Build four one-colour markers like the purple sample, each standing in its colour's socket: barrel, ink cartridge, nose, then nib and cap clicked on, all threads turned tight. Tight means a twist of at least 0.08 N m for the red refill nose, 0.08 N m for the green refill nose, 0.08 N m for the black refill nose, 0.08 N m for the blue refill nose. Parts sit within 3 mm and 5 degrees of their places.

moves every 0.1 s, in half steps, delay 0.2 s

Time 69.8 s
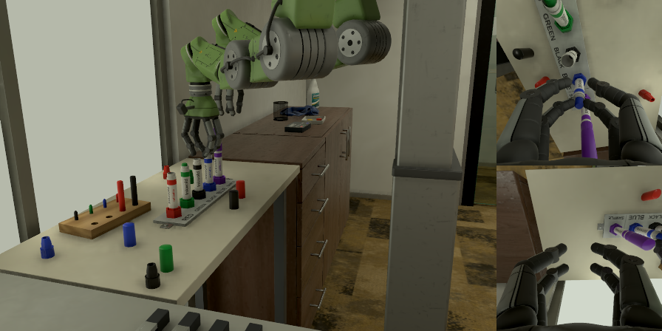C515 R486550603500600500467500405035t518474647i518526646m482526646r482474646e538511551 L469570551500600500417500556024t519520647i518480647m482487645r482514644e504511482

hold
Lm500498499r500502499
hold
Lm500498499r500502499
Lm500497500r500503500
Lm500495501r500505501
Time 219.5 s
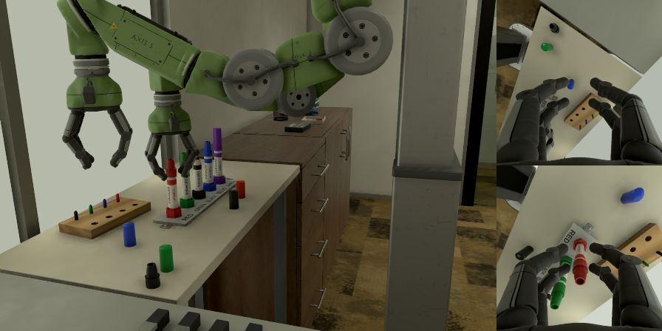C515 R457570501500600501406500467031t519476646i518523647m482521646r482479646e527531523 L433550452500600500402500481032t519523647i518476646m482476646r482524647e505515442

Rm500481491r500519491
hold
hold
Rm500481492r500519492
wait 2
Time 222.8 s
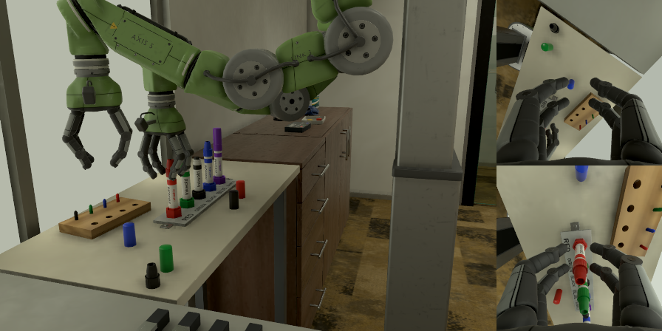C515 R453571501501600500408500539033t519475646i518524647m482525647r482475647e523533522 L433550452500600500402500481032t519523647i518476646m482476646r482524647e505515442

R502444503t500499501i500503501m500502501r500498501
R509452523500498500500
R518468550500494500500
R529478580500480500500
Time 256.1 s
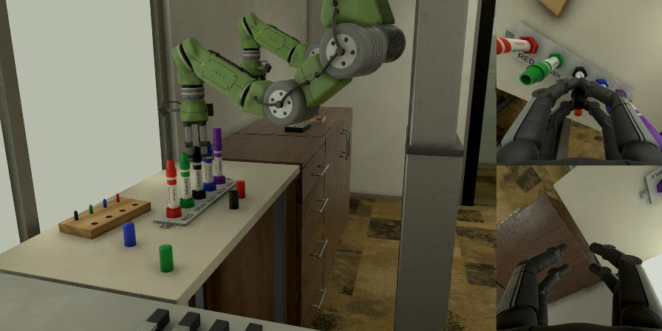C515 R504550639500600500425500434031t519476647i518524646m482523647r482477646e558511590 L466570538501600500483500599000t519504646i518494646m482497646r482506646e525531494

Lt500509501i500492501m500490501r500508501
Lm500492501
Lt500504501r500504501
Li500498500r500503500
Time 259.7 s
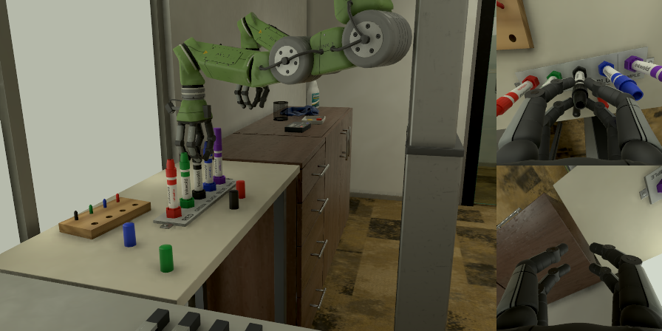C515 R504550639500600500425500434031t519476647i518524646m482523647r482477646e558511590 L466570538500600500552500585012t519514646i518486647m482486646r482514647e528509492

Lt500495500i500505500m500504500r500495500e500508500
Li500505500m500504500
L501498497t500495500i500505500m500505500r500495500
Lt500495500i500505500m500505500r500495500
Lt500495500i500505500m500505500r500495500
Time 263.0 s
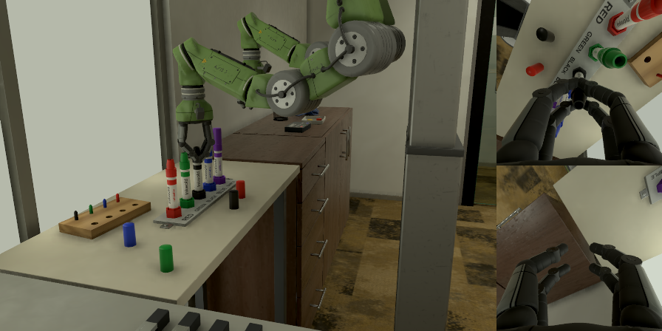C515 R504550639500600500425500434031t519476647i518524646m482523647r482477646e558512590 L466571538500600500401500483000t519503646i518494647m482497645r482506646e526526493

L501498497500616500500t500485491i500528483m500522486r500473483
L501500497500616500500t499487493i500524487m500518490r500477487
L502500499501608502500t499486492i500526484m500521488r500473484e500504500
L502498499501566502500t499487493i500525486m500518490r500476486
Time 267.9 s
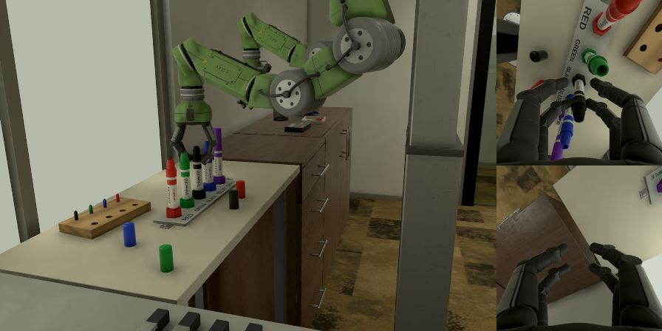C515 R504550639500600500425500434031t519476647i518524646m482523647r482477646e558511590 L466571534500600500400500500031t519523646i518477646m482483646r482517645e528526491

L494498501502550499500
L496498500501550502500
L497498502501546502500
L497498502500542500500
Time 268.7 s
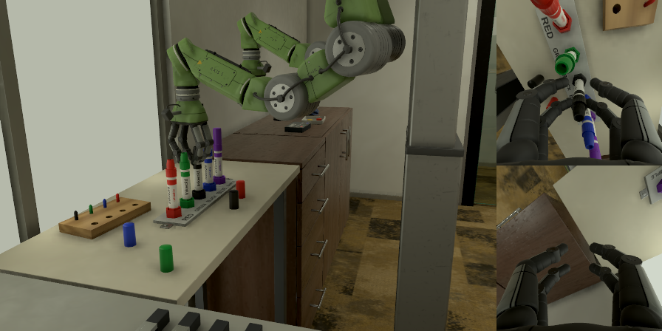C515 R504550639500600500425500434031t519476647i518524646m482523647r482477646e558511590 L463571534500600500420500560031t519523646i518477646m482483646r482518645e525528493

hold
hold
Lt500501500i500499500m500497499r500503499
Lm500488499r500512499
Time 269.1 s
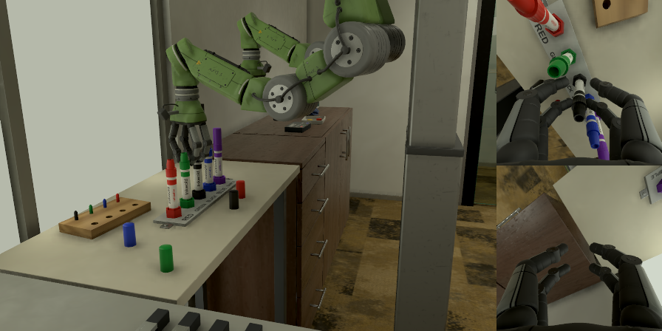C515 R504550639500600500425500434031t519476647i518524646m482523647r482477646e558511590 L463571535500600500427500568031t519523646i518477646m482483646r482518645e525528493

hold
Lm500489500r500511500
Lm500498501r500501501
Lm500503502r500497502
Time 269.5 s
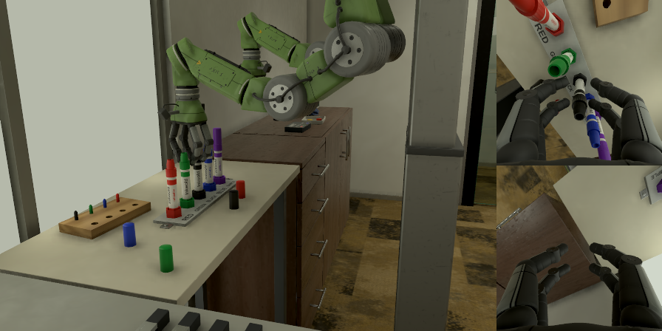C515 R504550639500600500425500434031t519476647i518524646m482523647r482477646e558511590 L463570535500600500427500568033t519524646i518476647m482475645r482526645e525528493

hold
Lr500497501
Lm500502500r500498500
hold
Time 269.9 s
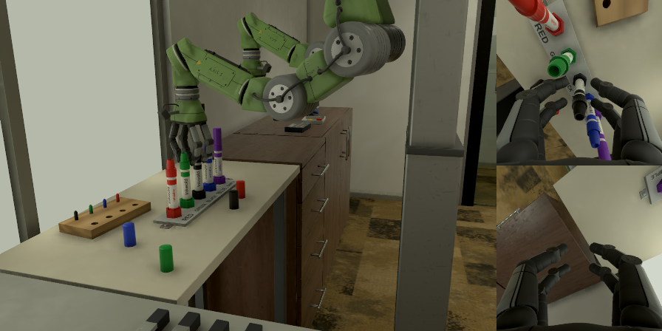C515 R504550639500600500425500434031t519476647i518524646m482523647r482477646e558511590 L463571535500600500427500568033t519524646i518476647m482474646r482527646e525528493

Lr500499500
hold
L502498499t500498500i500503500m500502500r500498500
L502486499t500496500i500504500m500505500r500496500
L502470499t499500500i500501500m500501500r500499500
L501450497t500491497i500515495m500515495r500485495e497462502
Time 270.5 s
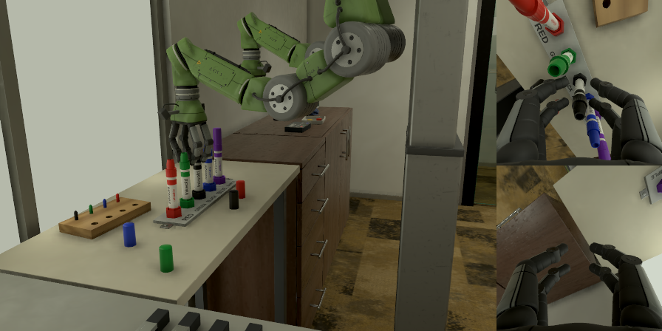C515 R504550639500600500425500434031t519476647i518524646m482523647r482477646e558511590 L463570535500600500427500568031t519523646i518477647m482476646r482524646e525528493

L501438497t500499500i500502500m500502500r500498500
L500448488500496500500t500493498i500511497m500511497r500489497
L497464476500492500500t500484494i500522490m500522491r500479491
L492478456500486500500t500502502i500495502m500495502r500504502
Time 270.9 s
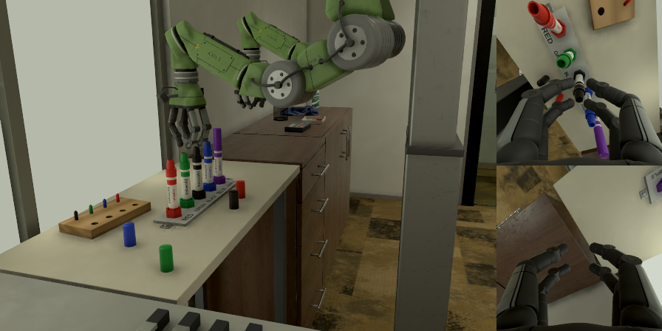C515 R504550639500600500424500434031t519476647i518524646m482523647r482477646e558510590 L463559535500600500427500568018t518518645i518485645m482484645r482516645e524521494

L490492441500482500500t500508503
L493504449500484500500
L497512467500488500500
L497512483m500498500
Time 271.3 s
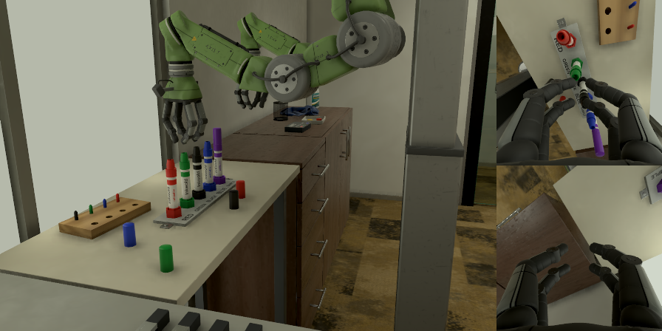C515 R504550639500600500425500434031t519476647i518524646m482523647r482477646e558511590 L461556525500600500420500559018t518518646i518484646m482483646r482516646e525518490

L499508494i500499500
L502504499
hold
hold
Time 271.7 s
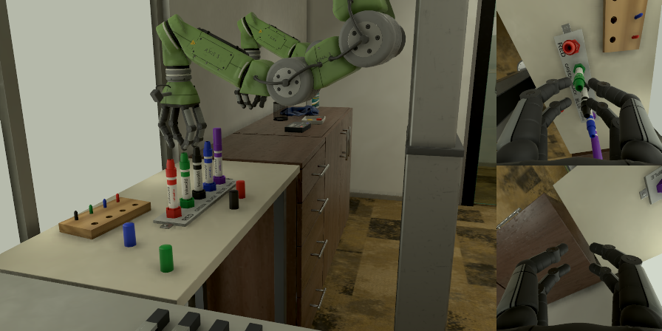C515 R504550639500600500425500434031t519476647i518524646m482523647r482477646e558511590 L460558522500600500417500556024t518520646i518480647m482480646r482519647e526520489

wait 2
L502510499t500496500i500505500m500505500r500495500
L502524499
L502538499t500496500e505514497
L502548499t500497499i500506498m500505498r500494498
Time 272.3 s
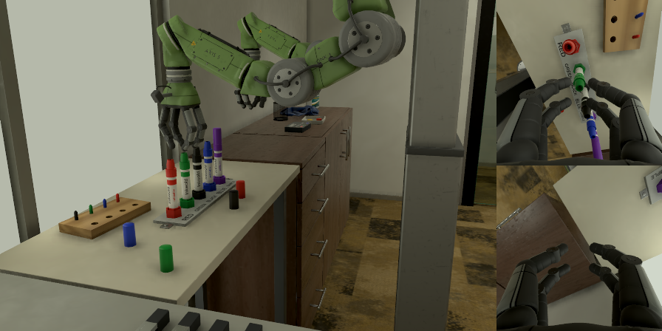C515 R504550639500600500425500434031t519476647i518524646m482523647r482477646e558511590 L461559522500600500417500556023t518519646i518481647m482481646r482519647e526521489

L501542497t500488495i500518492m500518492r500482492
L502528499t500499500i500504499m500503499r500497499
L502516499t500493498i500510496m500510497r500490496
L502508499t500505503i500490504m500493504r500508504
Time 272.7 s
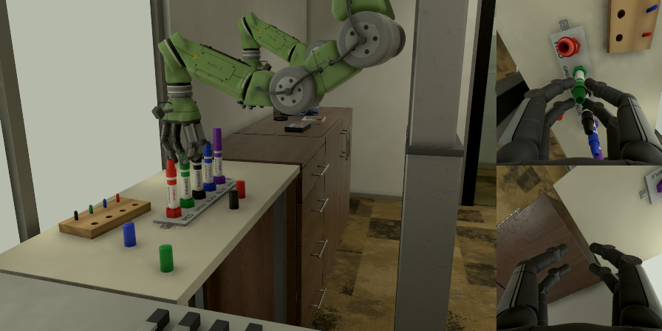C515 R504550639500600500425500434031t519476647i518524646m482523647r482477646e558511590 L460568522500600500417500556006t518512645i518490644m482490644r482509644e527525488

L503504498i500489504r500509503
Li500487505r500508503
Li500495502
Li500500499
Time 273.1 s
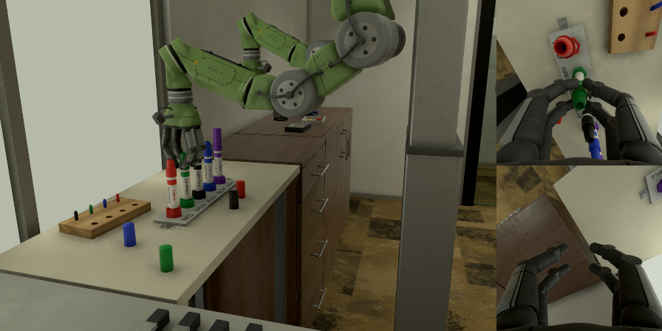C515 R504550639500600500425500434031t519476647i518524646m482523647r482477646e558511590 L461571522500600500417500556008t518513646i518489645m482489646r482511646e528526488

Li500502499m500499500
hold
Lt500497500i500503500m500503500r500497500
Lt500495500i500505500m500505500r500495500
Lt500495500i500505500m500505500r500494500
Lt500495500i500505500m500506500r500494500
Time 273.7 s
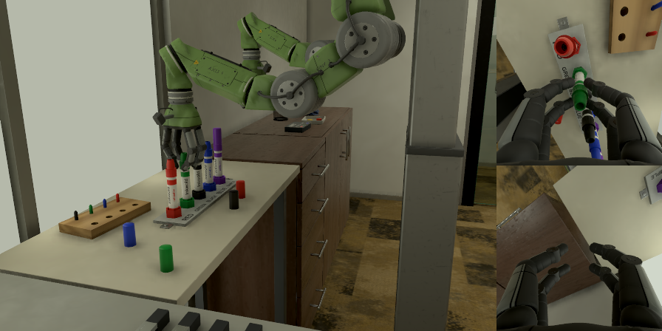C515 R504550639500600500425500434031t519476647i518524646m482523647r482477646e558511590 L461571522500600500417500556011t518513647i518486647m482487647r482513647e528526488

Lt500495500i500505500m500506500r500494500
Lt500495500i500505500
Lt500496498i500506497m500506497r500494497
Lt500487494i500518491m500519490r500481490
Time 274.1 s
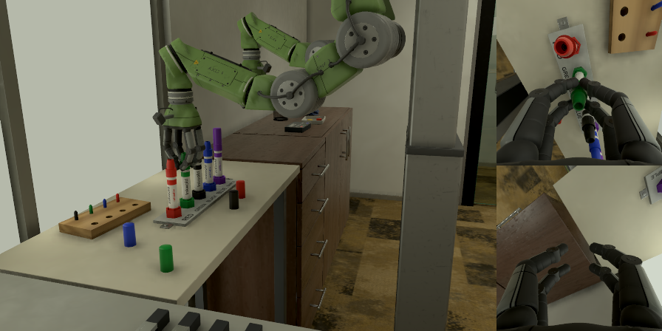C515 R504550639500600500425500434031t519476647i518524646m482523647r482477646e558511590 L461571522500600500417500556000t518507647i518492647m482493647r482507647e528526488

Lt500480489i500529483m500530482r500470482
Lt500478487i500531480m500532479r500468479
hold
Li500530481
L501498497500504500500r500469480
L501498497500530500500
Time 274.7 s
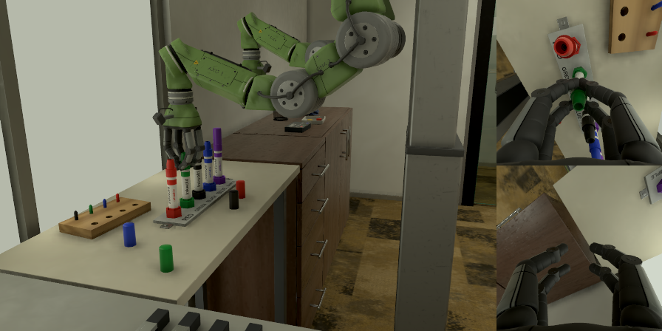C515 R504550639500600500425500434031t519476647i518524646m482523647r482477646e558511590 L461571522500600500417500556000t518504646i518494646m482495646r482505646e528526488

L502498499500558500500
L500498500498572501500
L502500499500568500500m500530481
L502500499500542500500
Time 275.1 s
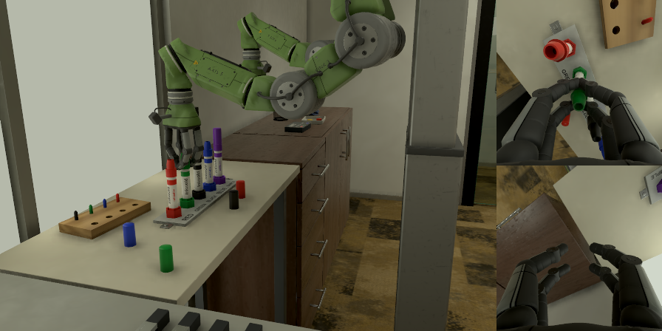C515 R504550639500600500425500434031t519476647i518524646m482523647r482477646e558511590 L461571522500600500432500573000t518503645i518496645m482497646r482503645e527527488

hold
L502500496500502500500
Lm500531480
hold
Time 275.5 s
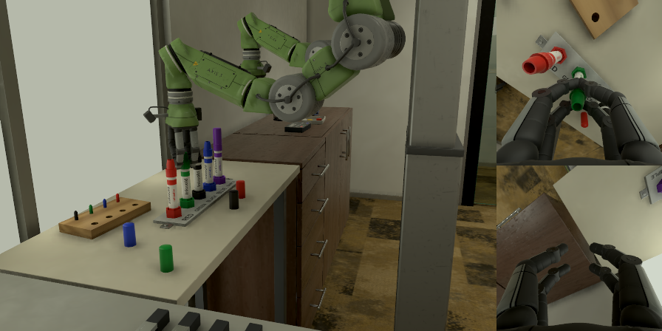C515 R504550639500600500425500434031t519476647i518524646m482523647r482477646e558511590 L460571522500600500460500591000t519502645i518496645m482496646r482504646e527528489

Li500529482m500531480
Lt500488493i500521488m500522487r500478487
Lt500501499i500504497m500505496r500495496
L502498499t500510502i500492501m500492500r500507500
Lt500511501i500490501m500491500r500508500
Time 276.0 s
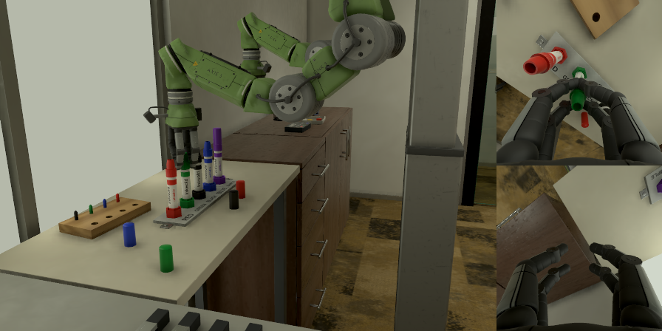C515 R504550639500600500425500434031t519476647i518524646m482523647r482477646e558511590 L461571522500600500460500591000t519503645i518495646m482495646r482505646e527528488

Li500489502
Li500492502m500495501
Li500495501
L502500499500494500500i500499500m500499500
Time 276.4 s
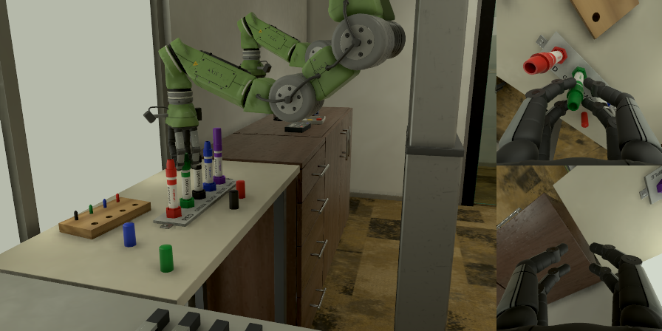C515 R504550639500600500425500434031t519476647i518524646m482523647r482477646e558511590 L461571522500600500460500591011t519514646i518487646m482487646r482513646e527528488

L502500499500454500500i500502499
L501498497500412500500
L501498497501394502500
L502500499501390502500i500501500
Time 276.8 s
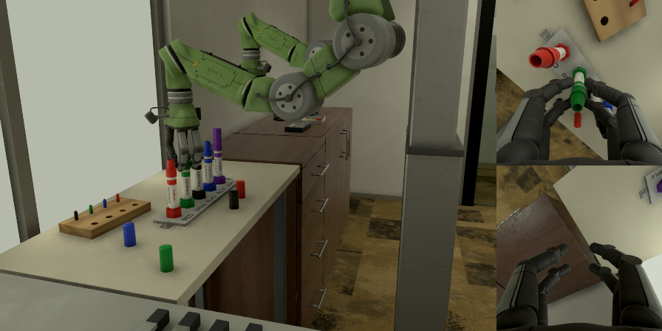C515 R504550639500600500425500434031t519476647i518524646m482523647r482477646e558511590 L461571522500600500439501579014t519514646i518485647m482486646r482514646e527527488

L502498499500390500500
L502498499500392500500
L502500499500392500500
L502500499500390500500
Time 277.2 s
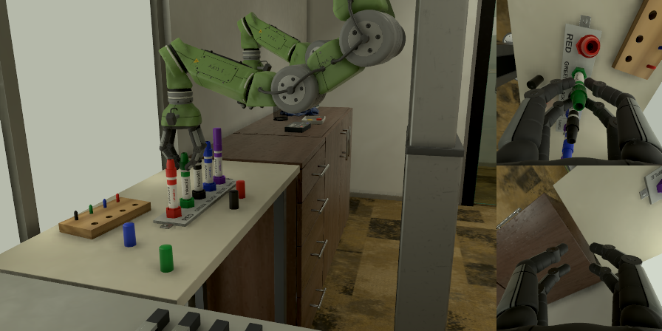C515 R504550639500600500425500434031t519476647i518524646m482523647r482477646e558511590 L460571522500600500400500508013t519514646i518486646m482486646r482514646e528523488

L502498499500390500500
L502498499500392500500e500490500
L502500499500390500500
L502500499500398500500
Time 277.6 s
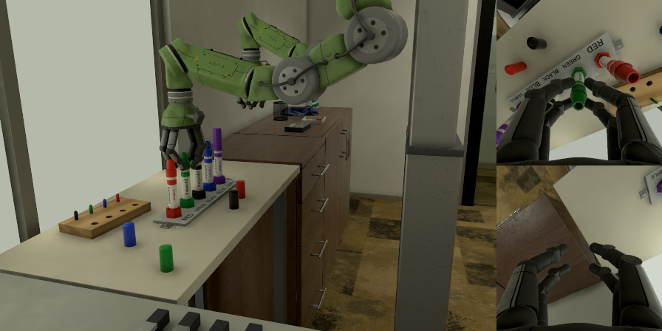C515 R504550639500600500425500434031t519476647i518524646m482523647r482477646e558511590 L460571522500600500427500431012t519514646i518486646m482486646r482514646e529519488

L502498499500436500500
hold
hold
hold
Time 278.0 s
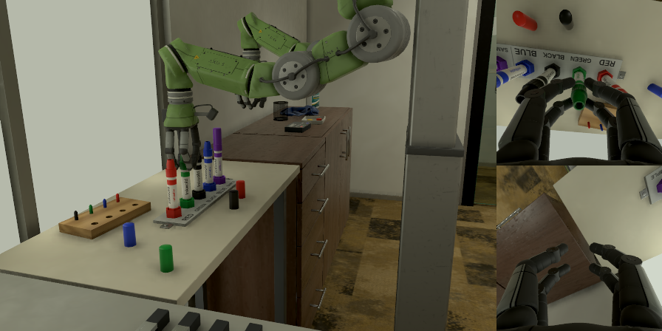C515 R504550639500600500425500434031t519476647i518524646m482523647r482477646e558511590 L461571522500600500478500402012t519514646i518486646m482486646r482514646e529517488

Lt500496500i500504500m500504500r500496500
hold
Lt500496500i500505500m500504500r500496500
Lt500496500i500505500m500505500r500495500
Lt500496500i500505500r500495500
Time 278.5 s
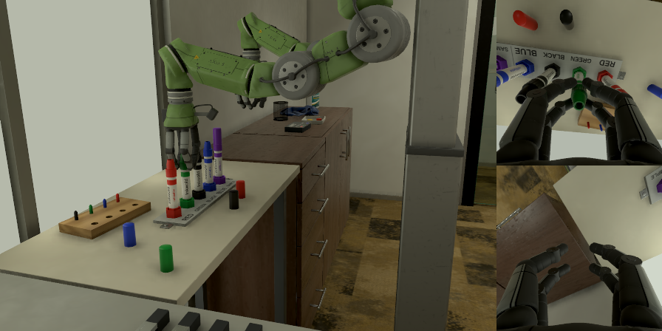C515 R504550639500600500425500434031t519476647i518524646m482523647r482477646e558511590 L461571522500600500478500402006t519511646i518489646m482489646r482511646e529517488

Lt500496500i500505500m500505500r500495500
Li500501500m500502500r500499500
Lt500492496i500513494m500513494r500487494
L501500497501524502500t500484491i500525486m500525486r500476486
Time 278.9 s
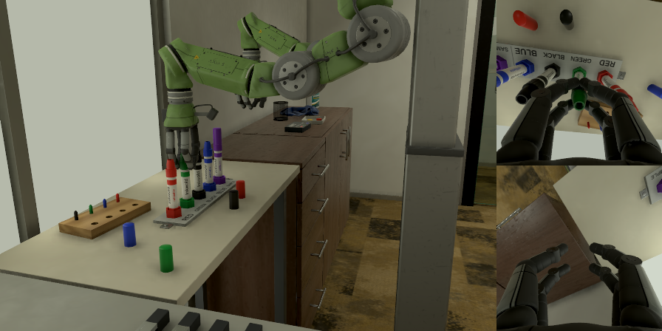C515 R504550639500600500425500434031t519476647i518524646m482523647r482477646e558511590 L461571522500600500478500402000t519507647i518493647m482492647r482507647e529517488

L501500497501566502500t500478487i500532479m500532479r500468479
L503498498500596500500m500530481r500469480
L502498499500606500500
L500498500500606500500i500531480
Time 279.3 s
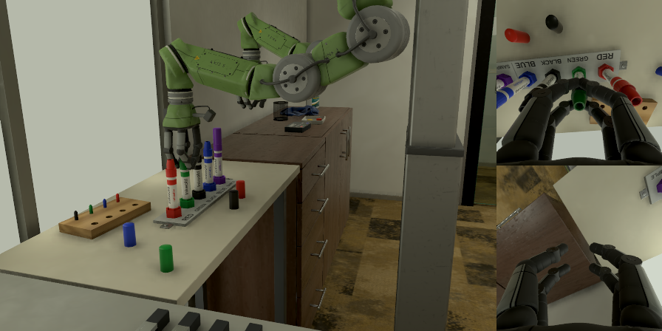C515 R504550639500600500425500434031t519476647i518524646m482523647r482477646e558511590 L461571522500600500447500415000t519504645i518495646m482495646r482505646e529518487

L501498497500606500500t499482489r500471481
L501498497500606500500
L502500499500608500500
L503500498500608500500t500483490
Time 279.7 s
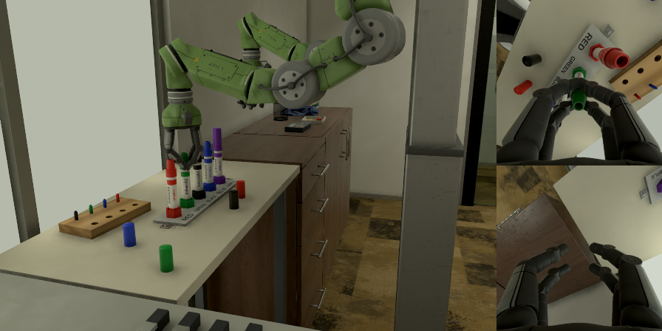C515 R504550639500600500425500434031t519476647i518524646m482523647r482477646e558511590 L460571522500600500402500480000t519502644i518496646m482497645r482504646e528521488

L503498498500606500500
L502498499500606500500
L502498499500608500500t500486492i500528482m500523486r500473483
Re498498501 L501500497500582500500t499489495i500523487m500518490r500477487e497520502
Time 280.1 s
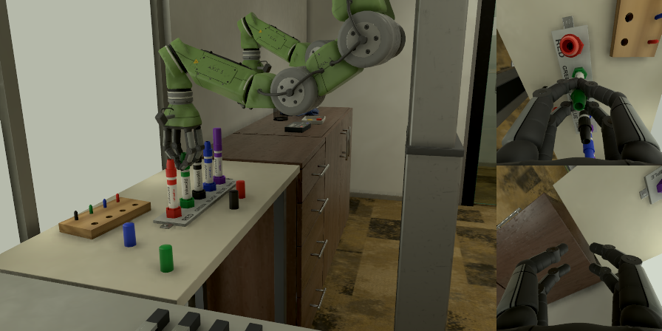C515 R504550639500600500425500434031t519476647i518524646m482523647r482477646e558511590 L461571522500600500418500557000t519502644i518495647m482498644r482505646e528525488

L501500497500538500500t499488494i500526485m500520488r500474485
L501498497500510500500t499488493i500527484
Lt500485491i500530481m500523485r500470481
Lt500483490i500533478m500526483r500467478
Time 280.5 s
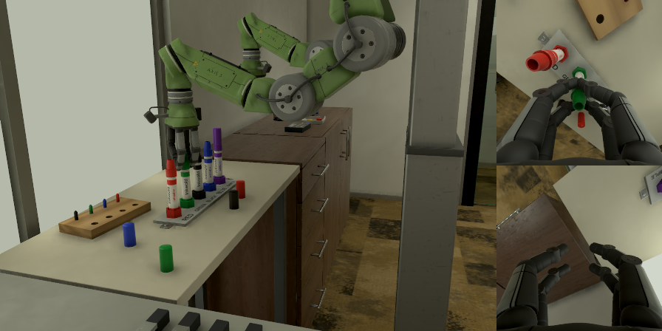C515 R504550639500600500425500434031t519476647i518524646m482523647r482477646e559511589 L461571522500600500454501589000t519502644i518494647m482499644r482506647e527528488

hold
Lt499486492i500530481m500522486r500470481
Lt499500498i500512491m500505495r500487491
Lt499516502i500491498m500485502r500508498
Lt500521503i500484499m500478503r500516499
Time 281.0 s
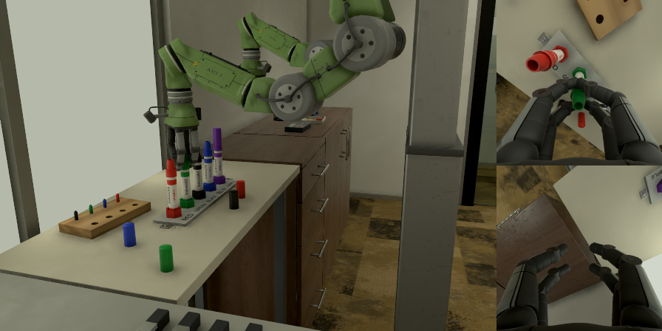C515 R504550639500600500425500434031t519476647i518524646m482523647r482477646e559511589 L460571522500600500454500589000t519502644i518493648m482499644r482508648e527528488

Li500484501
Li500487501m500484502
Li500495500m500494500
Li500499500m500499500
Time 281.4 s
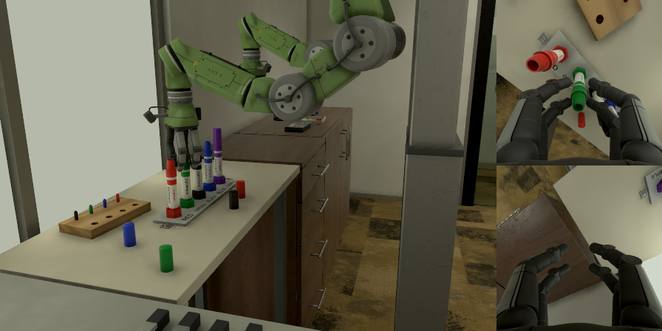C515 R504550639500600500425500434031t519476647i518524646m482523647r482477646e559511589 L460571522500600500454500589028t519522647i518479647m482479646r482521646e527528488

L502500499500480500500
L502500499500442500500
L503498498500416500500
L503498498501410502500
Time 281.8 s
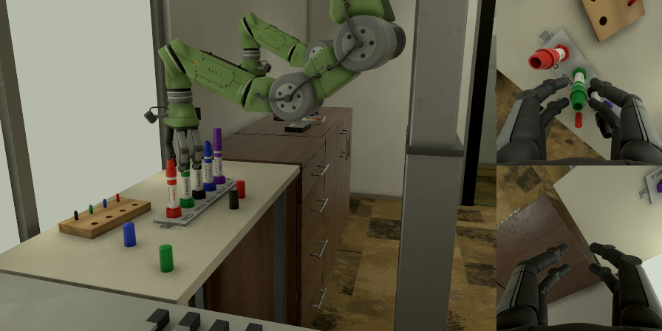C515 R504550639500600500425500434031t519476647i518524646m482523647r482477646e558511589 L460571522500600500443500582032t519523647i518476647m482476647r482524646e527528488

L502498499501410502500
L502500499500408500500
L501500497500430500500
L501498495500466500500
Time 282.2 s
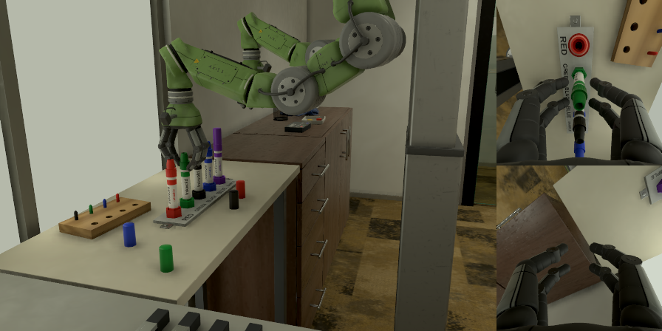C515 R504550639500600500425500434031t519476647i518524646m482523647r482477646e558511589 L461571522500600500404500527031t519523647i518476647m482476647r482524646e528524488

L501498490
L502500487
L502500485
L501498483
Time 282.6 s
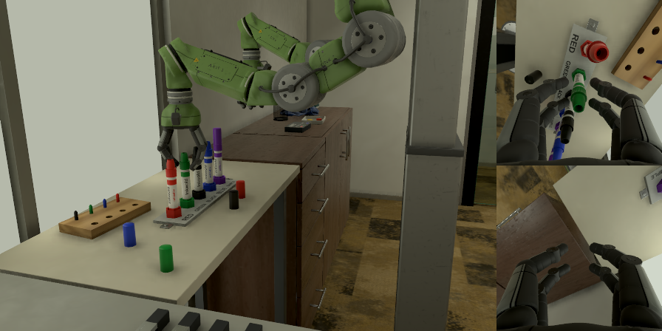C515 R504550639500600500425500434031t519476647i518524646m482523647r482477646e558511589 L460571521500600500400500503031t519523647i518476647m482476647r482524646e529523487

L501498486
L501500490
L501500495
hold
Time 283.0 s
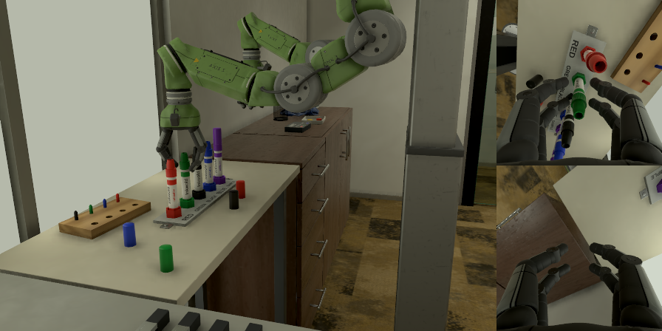C515 R504550639500600500425500434031t519476647i518524646m482523647r482477646e558511589 L460571518500600500400500504031t519523647i518476647m482476647r482524646e529523487

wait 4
Lm500513499r500487499
Lm500520493r500480493
Lm500520493r500480493
Lm500520492r500480492
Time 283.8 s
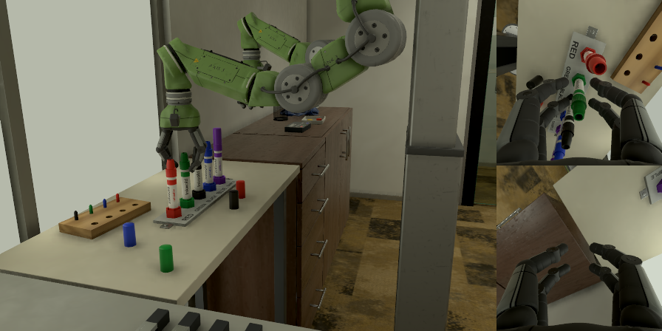C515 R504550639500600500425500434031t519476647i518524646m482523647r482477646e558511589 L460571517500600500400500504031t519523647i518476647m482479647r482522646e530523486

Lm500520492r500481492
hold
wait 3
L499498498500518500500
L495498499500538500500
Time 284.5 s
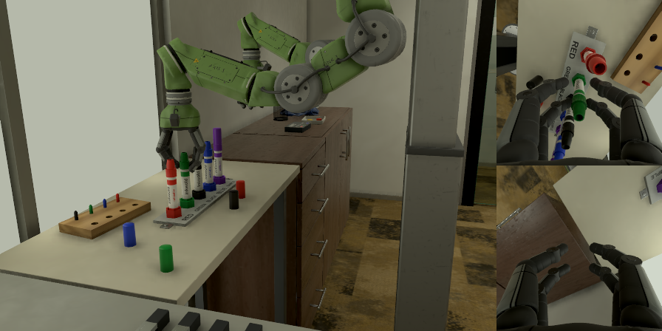C515 R504550639500600500425500434031t519476647i518524646m482523647r482477646e558511589 L460571517500600500400500504031t519523647i518476647m482483646r482518646e530523486

L493498500500546500500
L494498501500548500500
L495498503500550500500
L495498503501548502500
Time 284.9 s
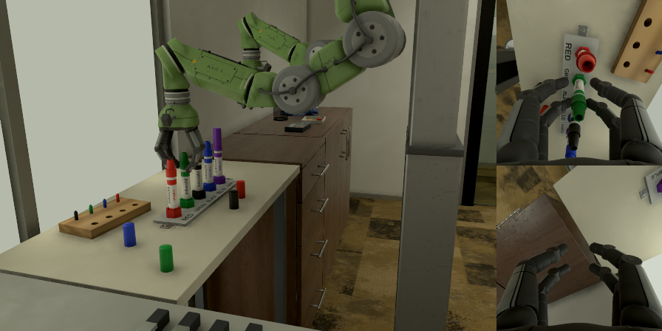C515 R504550639500600500425500434031t519476647i518524646m482523647r482477646e558511589 L459571517500600500404500527031t519523647i518476647m482482646r482518646e528524487

L497498502501542502500
L497498502500538500500
L498498501500530500500
L498498501500522500500
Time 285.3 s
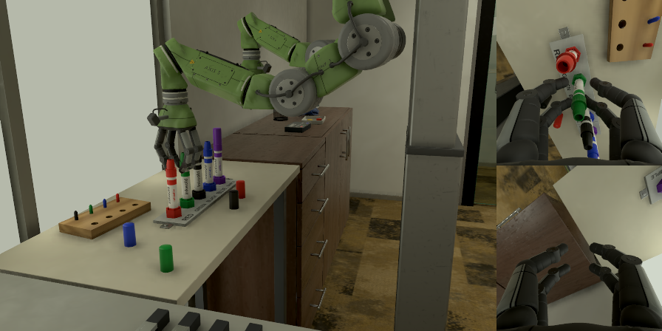C515 R504550639500600500425500434031t519476647i518524646m482523647r482477646e558511589 L458571518500600500419500558031t519523647i518476647m482483646r482517646e527525488

L501500502500512500500
hold
hold
Lt500501500i500499500m500489500r500510500
